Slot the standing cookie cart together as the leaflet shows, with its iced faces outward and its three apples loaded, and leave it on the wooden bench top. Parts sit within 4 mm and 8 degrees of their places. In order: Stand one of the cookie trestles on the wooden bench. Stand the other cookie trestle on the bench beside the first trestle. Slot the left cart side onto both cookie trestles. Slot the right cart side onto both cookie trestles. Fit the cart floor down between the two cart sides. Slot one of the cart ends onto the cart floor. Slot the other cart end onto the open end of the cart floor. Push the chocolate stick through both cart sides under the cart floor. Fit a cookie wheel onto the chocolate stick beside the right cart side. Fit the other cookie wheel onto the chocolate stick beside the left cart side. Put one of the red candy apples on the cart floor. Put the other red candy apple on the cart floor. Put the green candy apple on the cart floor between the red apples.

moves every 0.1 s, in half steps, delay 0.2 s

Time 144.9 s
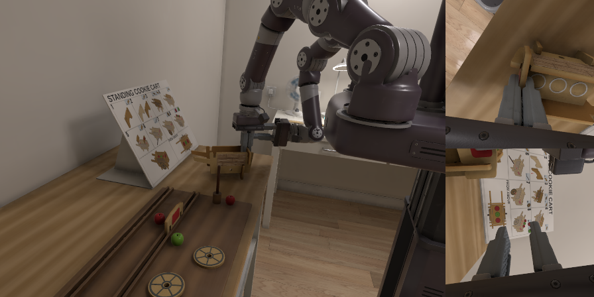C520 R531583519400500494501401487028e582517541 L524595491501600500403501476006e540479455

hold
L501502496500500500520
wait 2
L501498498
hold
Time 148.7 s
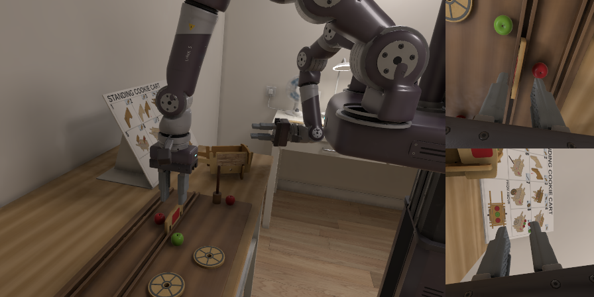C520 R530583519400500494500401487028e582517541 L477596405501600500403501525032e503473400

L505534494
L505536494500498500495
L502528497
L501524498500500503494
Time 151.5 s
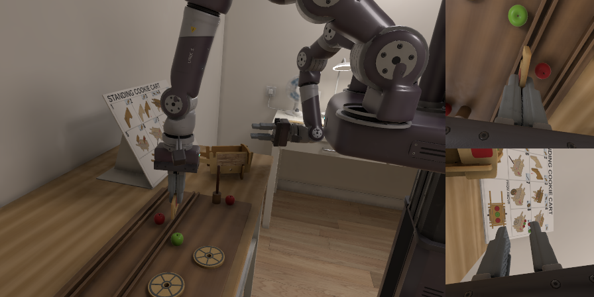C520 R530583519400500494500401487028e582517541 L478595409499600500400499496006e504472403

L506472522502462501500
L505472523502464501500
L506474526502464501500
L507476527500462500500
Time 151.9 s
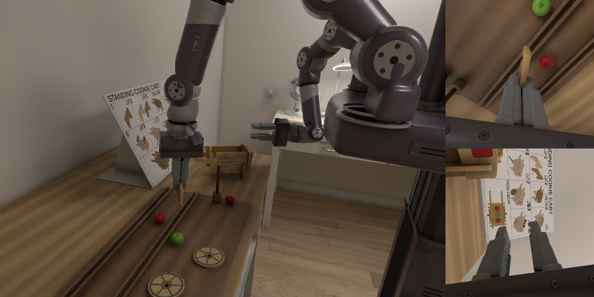C520 R530583519400500494501401487028e582517541 L479589414499600500405499469006e507468406

L507476527501462498500
L506476529503462500500
L509478529502464501500
L508480530502464501500
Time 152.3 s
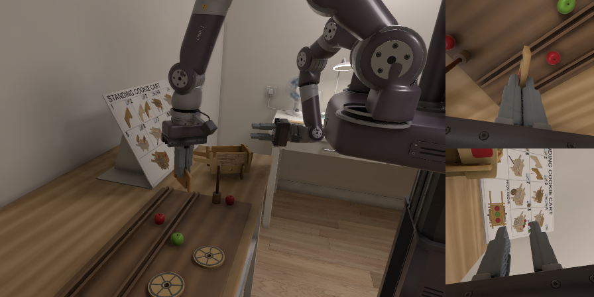C520 R530583519400500494500401487028e582517541 L480585421499600500418499443006e511464410

L508480530503462500500
L508482530503462500500
L507482532502464501500
L507484532502464501500
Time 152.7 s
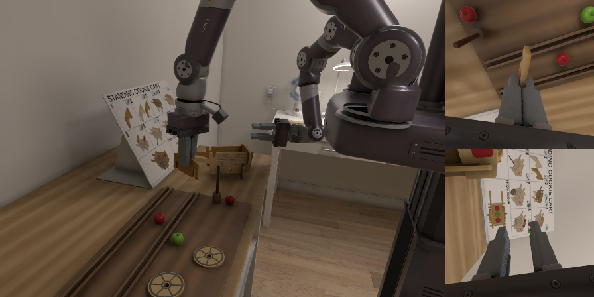C520 R530583519400500494500401487028e582517541 L482581428498600500437499422006e514461413

L508484533503462500500
L508486533503462500500
L508488533503464500500
L508488533503464500500
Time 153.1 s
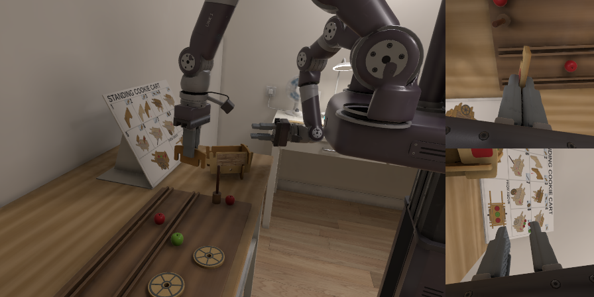C520 R530583519400500494500401487028e582517541 L483577436497600501464500407006e517460417

L509488531503462500500
L509490531503462500500
L508492533503462500500
L510492534503464500500
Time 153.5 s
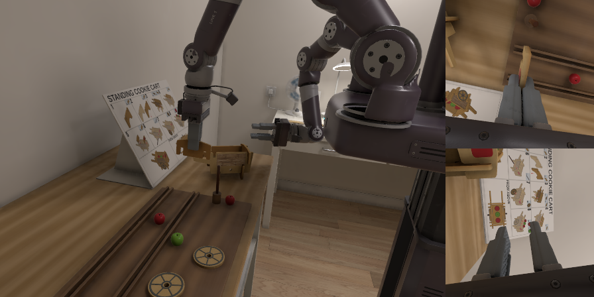C520 R530583519400500494500401487028e582517541 L485575444497600501492501400006e519459421

L511492533503464500500
L509494531503464500500
L508496533503462500500
L509496531503462500500
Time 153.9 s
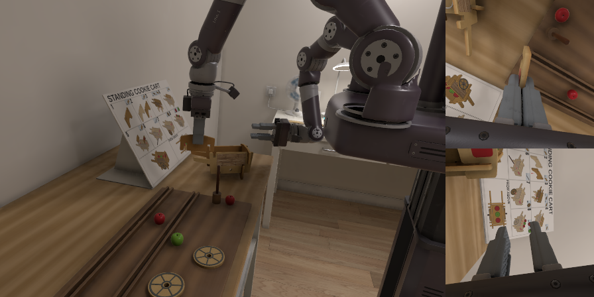C520 R530583519400500494500401487028e582517541 L487574450497600502516502401006e522459425

L509496531503462500500
L508496530503464500500
L509498529501464498500
L510500527501464498500
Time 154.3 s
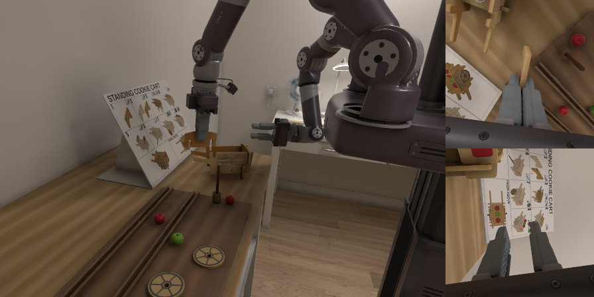C520 R530583519400500494500401487028e582517541 L489574459497600502546503411006e523460429

L509500529503462500500
L509500529503462500500
L510502527504462498500
L509502526502464497500
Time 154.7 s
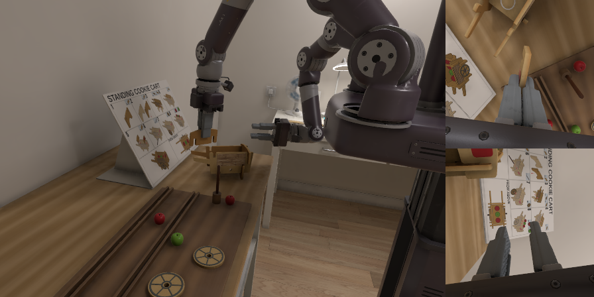C520 R530583519400500494500401487028e582517541 L491574465497600502569503428006e525462432

L509502526501464498500
L510504524501464498500
L511504523501462498500
L509504521501462498500
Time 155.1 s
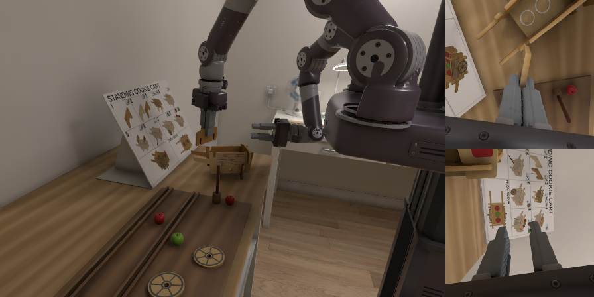C520 R530583519400500494500401487028e582517541 L492575471498600502585503447006e525465436

L509506521501464498500
L509506521501464498500
L508506520500462500500
L507508517500462500500
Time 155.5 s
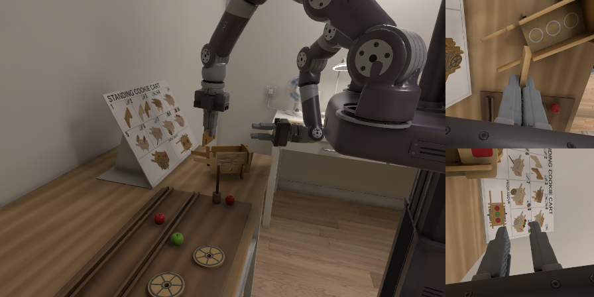C520 R530583519400500494500401487028e582517541 L494577476499600502596502472006e526467439

L508508516501464498500
L508506516501464498500
L508508516501464498500
L508508513498464499500
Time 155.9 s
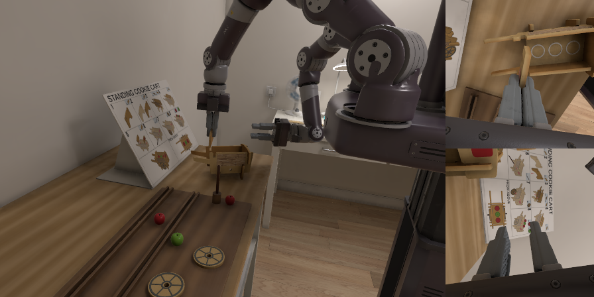C520 R530583519400500494500401487028e582517541 L496579481499600501600501504006e527470442

L507506510498470499500
L505504506500478500500
L503500502502488501500
hold
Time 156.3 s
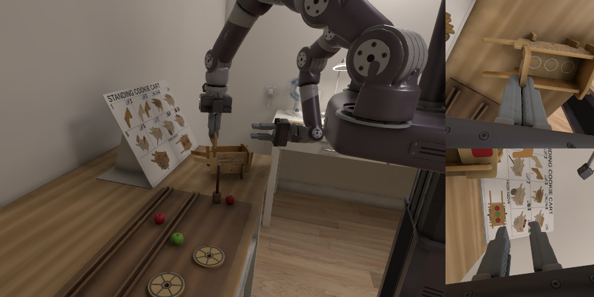C520 R530583519400500494500401487028e582517541 L497580483500600500597500523006e527473444

L502498497501500498500
hold
L500498497500500500500
hold
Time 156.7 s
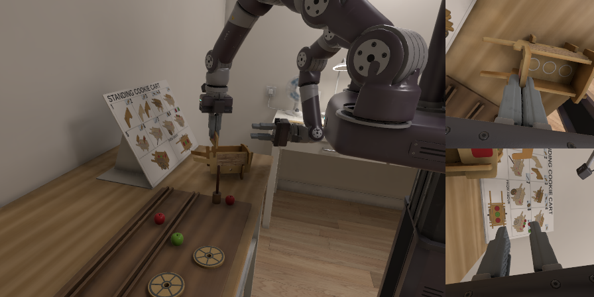C520 R530583519400500494500401487028e582517541 L497581483500600501597500525006e527473444

hold
L503508500498502499500
L502520501497504500500
L500522500
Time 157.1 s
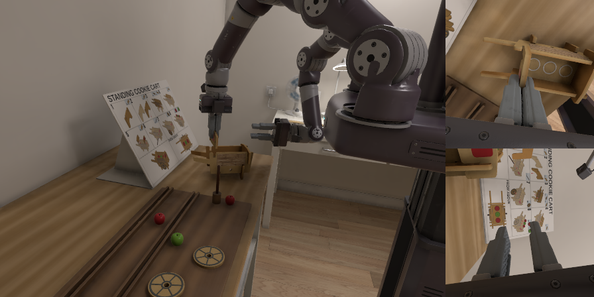C520 R530583519400500494501401487028e582517541 L497581483500600500597500524006e527474444

L500520500500502500500
L501518498
L501518496
L501520496
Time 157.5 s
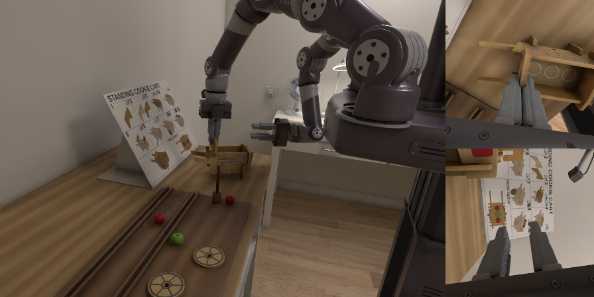C520 R530583519400500494500401487028e582517541 L497586484500600499597500522006e526478446

L502520497
L501516498
L501514498
L502516497502500501500
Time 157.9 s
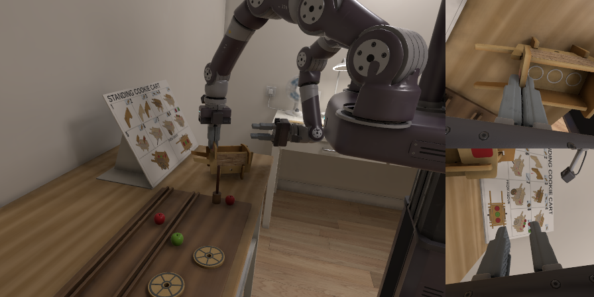C520 R530583519400500494501401487028e582517541 L497590484500600498597500522006e526481447

L502518497
L504518495
L504518495
L505520494
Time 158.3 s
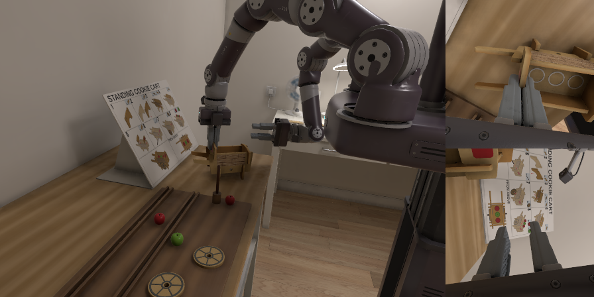C520 R531583519400500494501401487028e582517541 L496591484500600499597501522007e525482447

L505520494
L506522492
L507522490
L507524490
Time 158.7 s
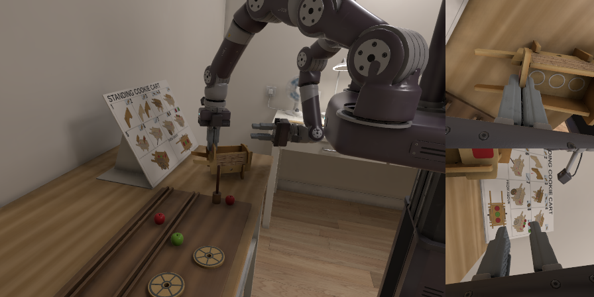C520 R531583519400500494501401487028e582517541 L496592484499600499597501522006e525483448

L507526490
L507526490
hold
hold
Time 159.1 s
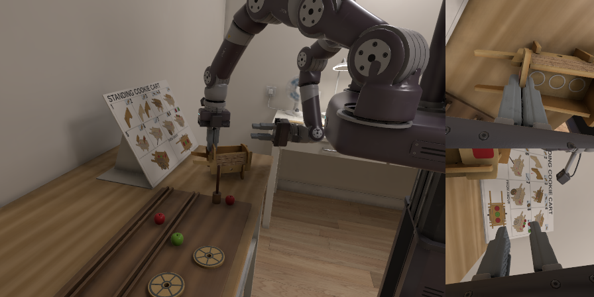C520 R531583519400500494501401487028e582517541 L496592485499600499598501522006e525483448

hold
L507518493
L506510495
L507504497
L506500499
L506494499
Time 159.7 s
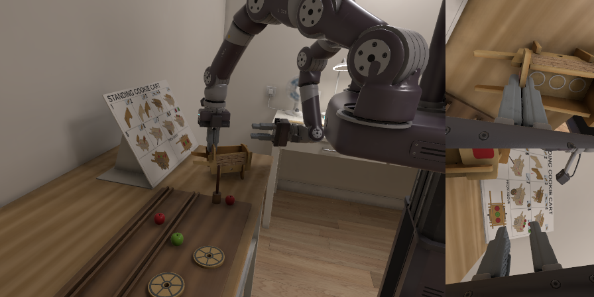C520 R530583519400500494500401487028e582517541 L496592485499600498598501522006e525483448

L504492498
L501488498
L501486498
hold
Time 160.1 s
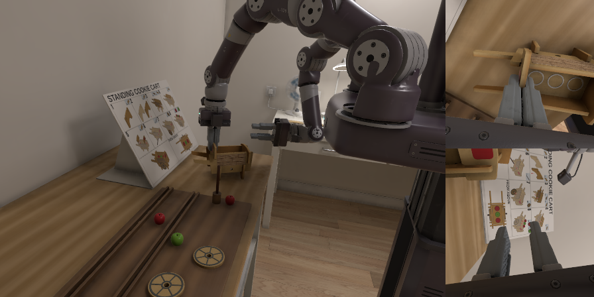C520 R530583519400500494500401487028e582517541 L497591485500600499597500522006e526482447

hold
hold
L501500498
L501502498
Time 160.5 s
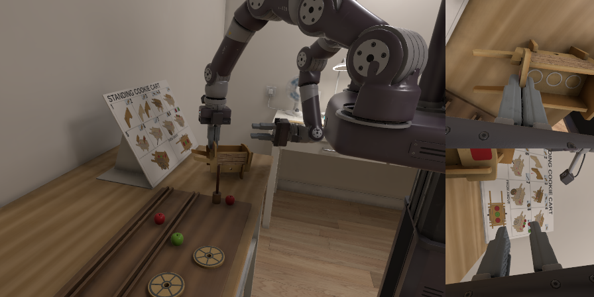C520 R530583519400500494500401487028e582517541 L497590485500600499597500522006e526481447

L501502498503500500500
L501502496506500502500
L501502496508500503500
L502502494509500501500
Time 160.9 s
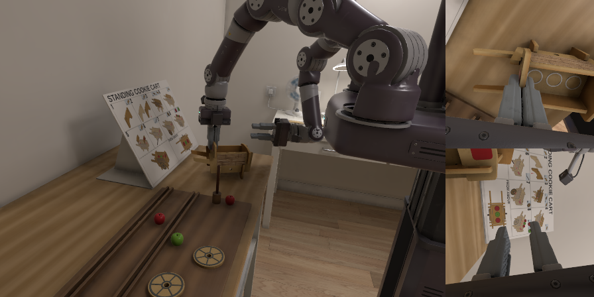C520 R530583519400500494500401487028e582517541 L496591485500600500597500522006e526481447

L502500497510500503500
L502502497510500503500
hold
hold
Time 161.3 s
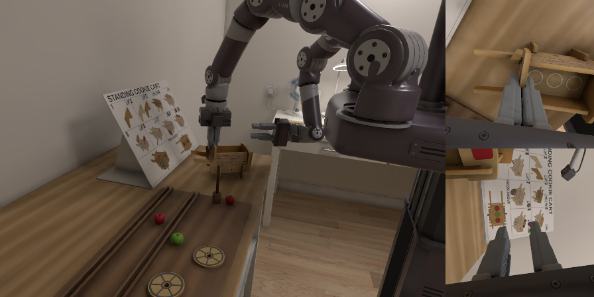C520 R530583519400500494501401487028e582517541 L496591485498600508598501522006e525479446

hold
R493496493510494497500
R485492489520488492503
R481490486527486490500
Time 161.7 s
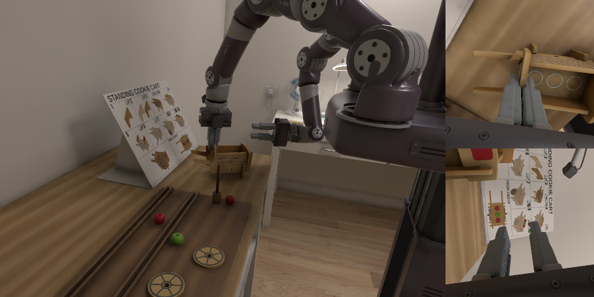C520 R530583519400501494500401486028e581516540 L496591485498600508597501522006e525479445

R477492484528484488503
R477492481531482488500
R478492479531482488504
R479494478531482488500
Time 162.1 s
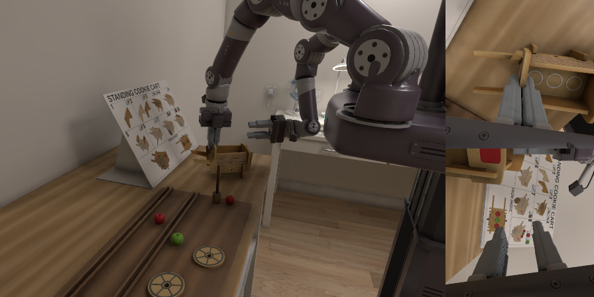C520 R526581516402511484495406467034e576507539 L496591485498600508597501522006e525479445

R479496478531482488505
R481498474531484488500
R481498474531484488504
R483500473531482488500
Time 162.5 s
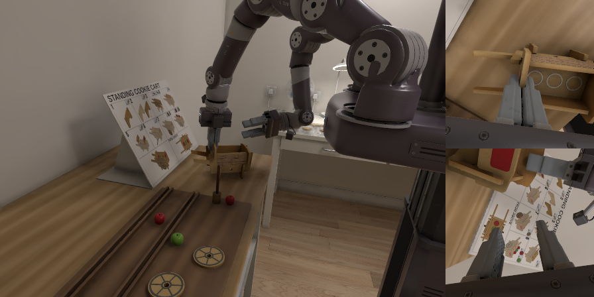C520 R520581511407526475493419442043e570498534 L496591485498600508597500522006e525479445

R485500472531482488504
R485500472531482488500
R487502471531482488503
R487502471531482488500
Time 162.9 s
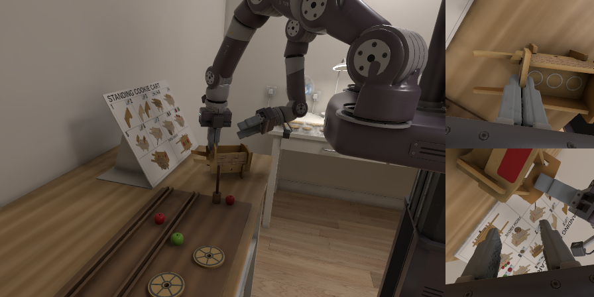C520 R517581506413539471495433426051e564489527 L496591485498600508597500522006e525479445

R488502469532482486500
R489502470531484488500
R492502470531484488500
R494504471531482488500
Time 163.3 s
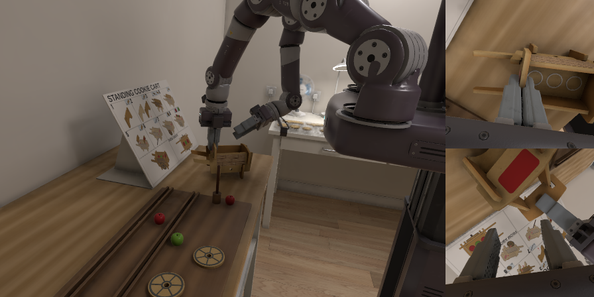C520 R514582500421554470500452412054e558481518 L496591485498600508597500522006e525479445

R494504471531482488500
R497504470531484488500
R498502472531484488500
R500504473530482485500
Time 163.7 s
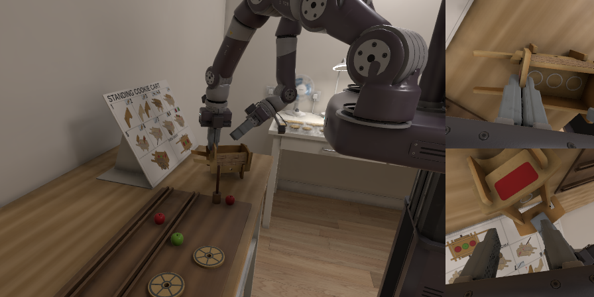C520 R513584494430567475509473404054e555475507 L496591485498600508597500522006e525479445

R501504474529482487500
R501502478525486489500
R502502484520490492500
R503500490511494495500
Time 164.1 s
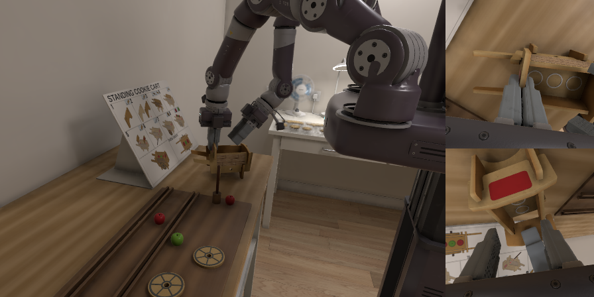C520 R513585489440578483520494402054e553470496 L496591485498600509597500522006e525479445

hold
hold
hold
R492500497499498509497
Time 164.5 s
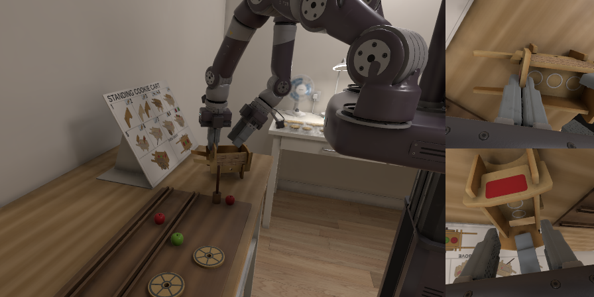C520 R513585488443581486523500403054e553469494 L496591485498600508597500522006e525479445

R485502497497498518500
R480504498495498524497
R478504496495496528500
R484504496495496524497
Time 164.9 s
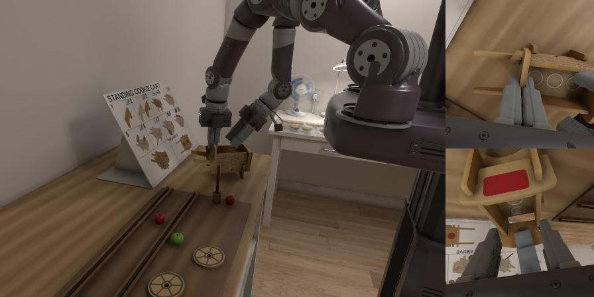C520 R510586488435574484524500403049e552474496 L496591485498600509597500522006e525479445

R491504496497498515500
R494508495500500507497
R495512496500500503500
R497516498499500502497
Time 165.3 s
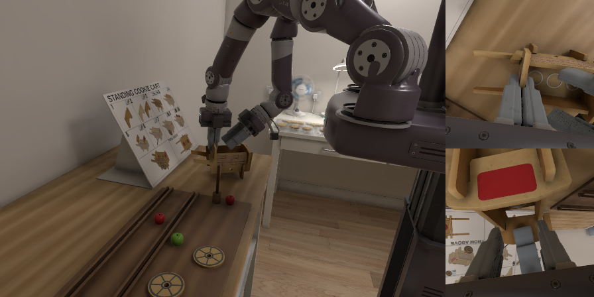C520 R507588487427565481526501403043e550480498 L496591485498600508597500522006e525479445

R497516498
R500520497500500497497
R498522496
R497520493
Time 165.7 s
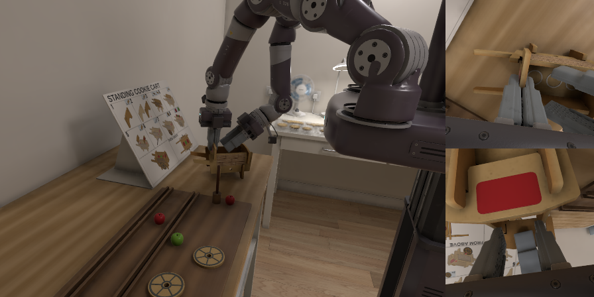C520 R506589487425564481526502403037e549483498 L496591484497600508597501522006e525479445

hold
hold
hold
hold
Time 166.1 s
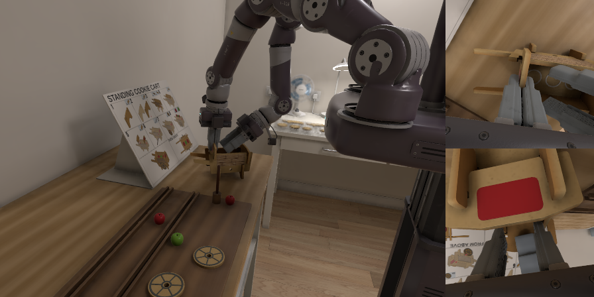C520 R506590487425564482526503403037e549484498 L496591484497600508598501522006e525479446

hold
R501508496
R501504496
R501500496
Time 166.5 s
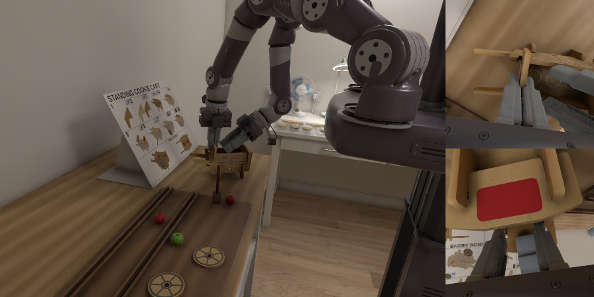C520 R506590487426564482526503403037e549484498 L496591484497600508597501522006e525479445

R501498496
R501498496
R501498496498500499497
R501496496
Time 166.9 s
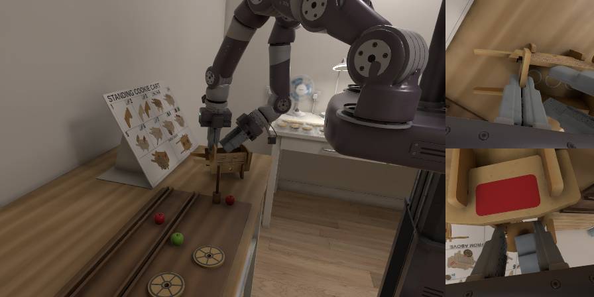C520 R505590487426565481526501403035e549483498 L496591484497600508597501522006e525479445

R501494496499498502497
hold
R501498498500500500497
R501498498
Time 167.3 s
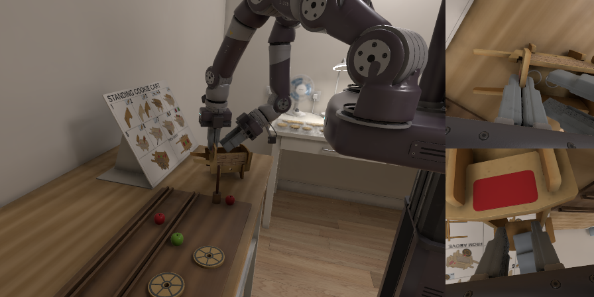C520 R505589487426565480526501404028e549483498 L496591485498600509597500522006e525479445

hold
hold
hold
R503490500
R506480499
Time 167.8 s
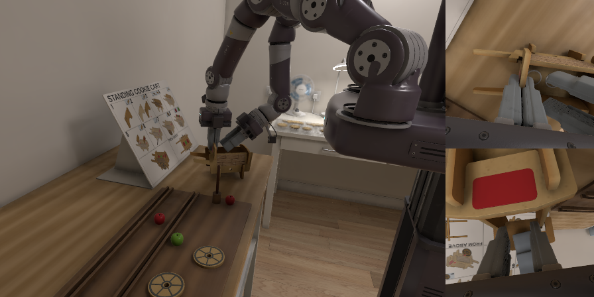C520 R505589487426565481526501403028e549483498 L496591485498600509597500522006e525479445

R506476499
R506476499500500500540
R504486498500500500540
R501494498500500500540
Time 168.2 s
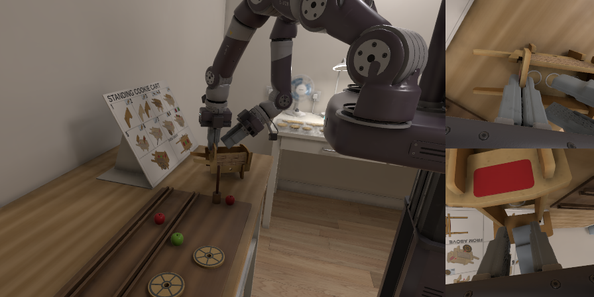C520 R506585487426565481526501403039e551478497 L496591485497600509597501522006e525479445

R501500498500500500524
hold
hold
hold
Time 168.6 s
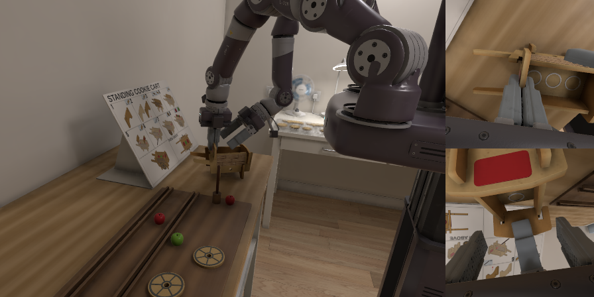C520 R506584487426565481526501403092e551478497 L496591485497600509597501522006e525479445

hold
R501498498500500500497 L501500498
L501498498500498500500
R501498498500500500497 L501498498502494501500
L500496497504490505500
R501498498500500500497
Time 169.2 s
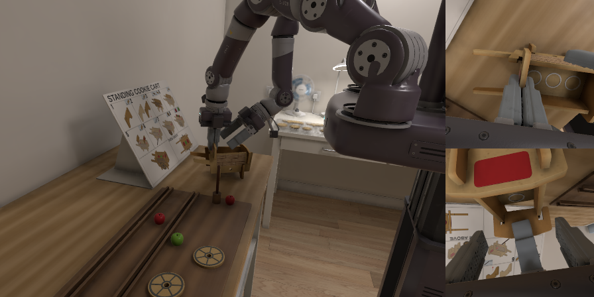C520 R506584487426565481526501403086e552478497 L496591485497600509597501524006e526478445

L500498500
R501498498500500500497
R502500497 L501498498
R502510497500500500497
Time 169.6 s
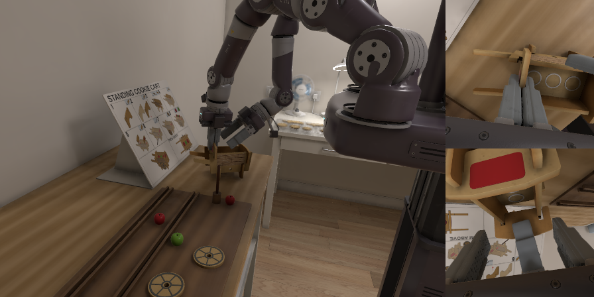C520 R506584487426565481526501403080e552478497 L496591485495599510596502527006e526478445

R500518497
R500522497499498502497
R500520497
R501514498502500501497
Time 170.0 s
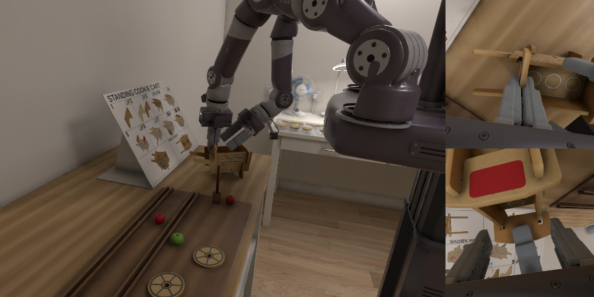C520 R506587487426565480526500404074e550481498 L496591485495599510596502527006e526478445

R501512498
R501510498500500500497
R502512497
R502512497498500499497
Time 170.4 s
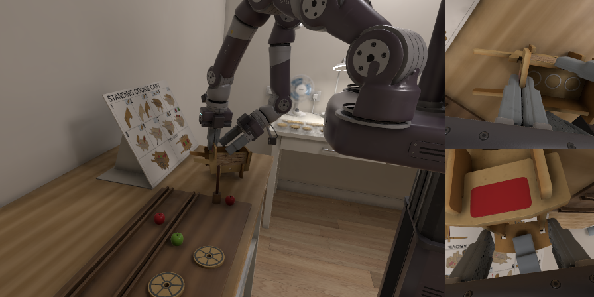C520 R506590487426564480527501404069e549484498 L496591484495599510596502527006e526478445

hold
R502508497498500496497
hold
hold
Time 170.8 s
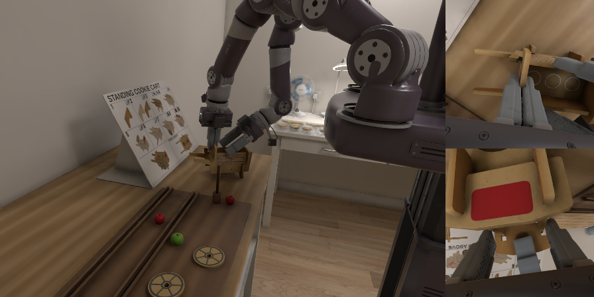C520 R506591487425563480527501404067e549485499 L496591485495599510596502527006e526478445

R502508497498500499497
hold
hold
hold
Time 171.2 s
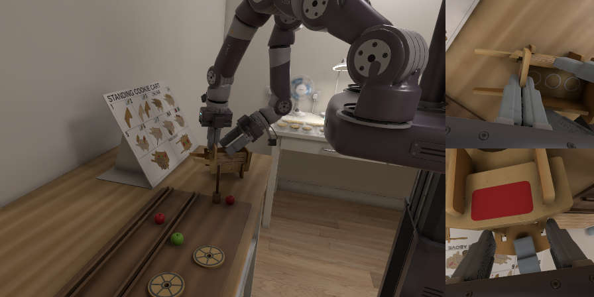C520 R506591487425563480527501404067e549485499 L496591485495599510596502527006e526478445

hold
R502508497498500496497
hold
R502506497498500496508
